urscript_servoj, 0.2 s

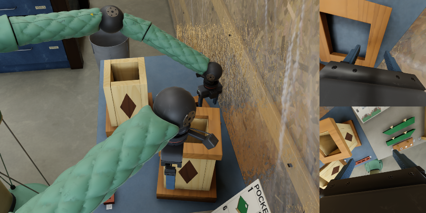R joints 104 36 -90 86 -80 98 -129, 871 -172 511, 0 0 -100, 0 -100 0, 110. L joints 85 36 -115 51 106 -66 -50, 991 470 74, -1 -1 -100, 89 46 -1, 70. Torso joints 711. Camera 900 -590 1175, -10 67 -73, 99 12 -2
servoj([1.8125, 0.6327, -1.5762, 1.5086, -1.3925, 1.7139, -2.2529]) # right
rq_move(0) # right
servoj([1.4900, 0.6321, -2.0101, 0.8915, 1.8469, -1.1530, -0.8740]) # left
rq_move(93) # left
set_torso([0.711])

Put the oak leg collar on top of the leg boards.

servoj([1.8113, 0.6337, -1.5766, 1.5106, -1.3932, 1.7123, -2.2522]) # right
servoj([1.4761, 0.6156, -2.0248, 0.8633, 1.8609, -1.1310, -0.8741]) # left
set_torso([0.712])
